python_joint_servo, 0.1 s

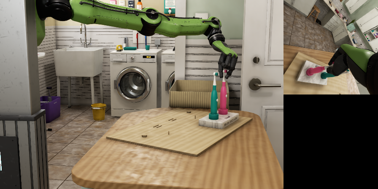R joints 45 68 20 -91 67, 207 -793 1056, -21 17 -96, -68 -73 1, 4, tips 14 33 124, 16 57 126, 6 47 69, -10 41 60. Torso joints 798. Base. Camera -1432 -641 1292, 98 11 -19, 11 -99 -1
arm.servo_j([0.793, 1.179, 0.352, -1.586, 1.175])
arm.gripper.move(0.004)
arm.move_thumb(0.014, 0.033, 0.124)
arm.move_index(0.016, 0.057, 0.126)
arm.move_middle(0.006, 0.047, 0.069)
arm.move_ring(-0.010, 0.041, 0.060)
torso.move(0.798)
base.move(0.000, 0.000, 0.000)

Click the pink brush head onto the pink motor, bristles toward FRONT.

arm.servo_j([0.809, 1.185, 0.350, -1.594, 1.161])
arm.gripper.move(0.013)
arm.move_thumb(0.014, 0.025, 0.124)
arm.move_index(0.015, 0.067, 0.126)
arm.move_middle(0.006, 0.045, 0.071)
arm.move_ring(-0.010, 0.040, 0.063)
